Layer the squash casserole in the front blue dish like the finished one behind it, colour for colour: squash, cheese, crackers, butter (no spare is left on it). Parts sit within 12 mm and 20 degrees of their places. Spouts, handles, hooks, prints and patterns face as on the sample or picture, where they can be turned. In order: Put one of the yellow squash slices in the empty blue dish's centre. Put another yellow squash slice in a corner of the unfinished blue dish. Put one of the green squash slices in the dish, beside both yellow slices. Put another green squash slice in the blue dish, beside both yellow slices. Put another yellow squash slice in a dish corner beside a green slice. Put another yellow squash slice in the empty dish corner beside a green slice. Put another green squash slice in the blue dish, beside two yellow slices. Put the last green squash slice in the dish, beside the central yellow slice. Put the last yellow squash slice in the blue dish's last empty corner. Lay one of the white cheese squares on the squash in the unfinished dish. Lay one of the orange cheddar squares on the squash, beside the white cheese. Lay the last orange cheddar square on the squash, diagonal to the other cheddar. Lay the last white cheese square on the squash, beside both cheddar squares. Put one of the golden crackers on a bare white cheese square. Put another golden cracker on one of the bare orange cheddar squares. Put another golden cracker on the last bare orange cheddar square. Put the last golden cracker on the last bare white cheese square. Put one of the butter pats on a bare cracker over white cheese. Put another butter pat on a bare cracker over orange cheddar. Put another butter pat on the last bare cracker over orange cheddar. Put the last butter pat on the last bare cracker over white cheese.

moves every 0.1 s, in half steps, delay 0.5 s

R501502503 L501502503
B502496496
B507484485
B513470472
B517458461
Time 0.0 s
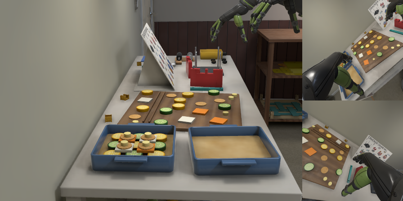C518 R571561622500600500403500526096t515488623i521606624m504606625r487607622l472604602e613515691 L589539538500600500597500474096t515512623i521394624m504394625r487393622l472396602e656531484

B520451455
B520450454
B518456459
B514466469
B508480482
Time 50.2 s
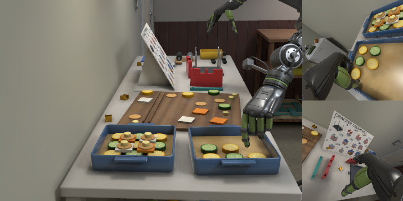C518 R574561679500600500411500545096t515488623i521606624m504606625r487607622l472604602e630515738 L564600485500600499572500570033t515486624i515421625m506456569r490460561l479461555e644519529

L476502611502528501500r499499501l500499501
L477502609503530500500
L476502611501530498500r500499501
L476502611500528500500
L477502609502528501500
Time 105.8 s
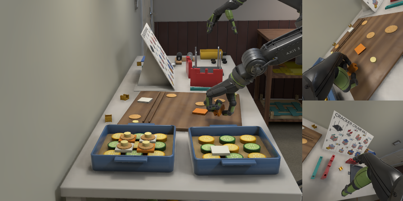C518 R574561679500600500411501545096t515488623i521606624m504606625r487607622l472604602e630516738 L552610550497600502586503449007t518469607i518437607m506457571r490459564l479461557e639530526

L489492427486472504500
L489498427486470504500i499500500
L487502426485470503500r500501501e479458514
L487502426483470505500
L489502427485470506500i500501500
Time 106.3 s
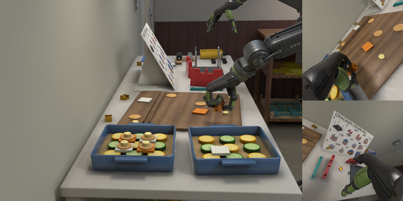C518 R574561679500600500411501545096t515488623i521606624m504606625r487607622l472604602e630516738 L550603540496600498590503456007t518469607i518437607m506457572r490459564l479461558e642528526

L489502427486470504500
L488510429488476503500
L488516432490484503500
L492526445
L498534468
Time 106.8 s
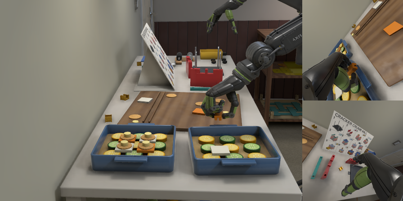C518 R574561679500600500411500545096t515488623i521606624m504606625r487607622l472604602e630516738 L546602519495598483598502483008t518469607i518436608m506457572r490460565l479461559e638519529

L500534487
L500526497
L500514500
L502506501
L502502501500498500500
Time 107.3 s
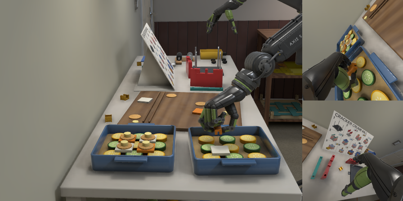C518 R574561679500600500411500545096t515488623i521606624m504606625r487607622l472604602e630516738 L543607501496597475600504498008t518469607i518436608m506457572r490460565l479461559e630519530

Lt500500499
hold
hold
Lt500499500
Li500501500
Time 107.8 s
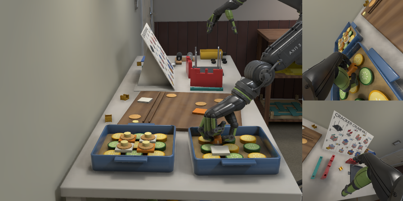C518 R574561679500600500411501545096t515488623i521606624m504606625r487607622l472604602e630516738 L543611499496597475600504498008t518469607i518436608m506457572r490460565l479461559e629524528

Lt500502500i500498500
Lt500504501i500495500
Lt499506500i499494499
Lt499505500i499495499m500500501l500500501
Lt499504499
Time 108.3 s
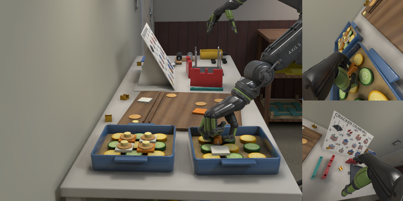C518 R574561679500600500411501545096t515488623i521606624m504606625r487607622l472604602e630516738 L543611500496597475600503499008t518470607i518436608m506457572r490460565l479461559e628523529

Lm500500501r500500501
Lt499504499i499497499
Lt500504499i500497499
Lt498509500i499492500
L502500501t499508500i499492500
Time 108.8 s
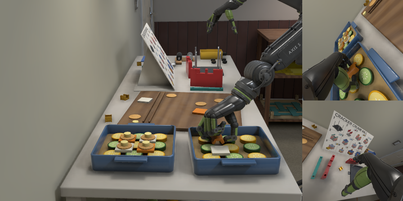C518 R574561679500600500411501545096t515488623i521606624m504606625r487607622l472604602e630516738 L543611500496597475600503499019t517477607i517429608m506457573r490460565l478461559e628523529

Lt499505500i499496500
Lt501500500i500501500
L502498501t500498499
L502496501t500498499
L502490504
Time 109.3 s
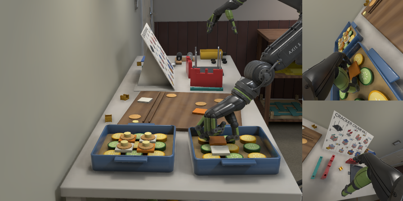C518 R574561679500600500411501545096t515488623i521606624m504606625r487607622l472604602e630516738 L543611500496597475600503499029t516484607i516422607m506457574r490460566l478461559e628523529

L501480506
L501470518t500501500
L500466546
L498472573500502500500
L498484596503506500500
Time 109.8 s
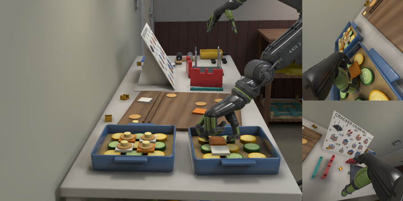C518 R574561679500600500411501545096t515488623i521606624m504606625r487607622l472604602e630516738 L543611500496597475600503499030t515484607i516421607m506457574r490460566l478461559e628523529

L495496609508512499500
L497504610512516497500
L498504608512518497500
L498502608512520497500
L497502607512520497500
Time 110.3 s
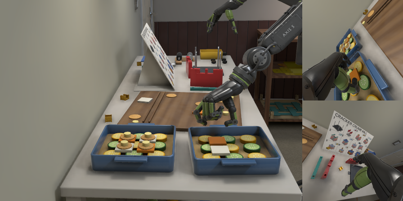C518 R574561679500600500411500545096t515488623i521606624m504606625r487607622l472604602e630516738 L543602514495597475600504497030t515484607i516422607m506457574r490460566l478461560e622506538

L497500607514520498500
L496504604512520497500
L496508602512520497500
L499514588512518497500e488524486
L500518571512516497500e494534475
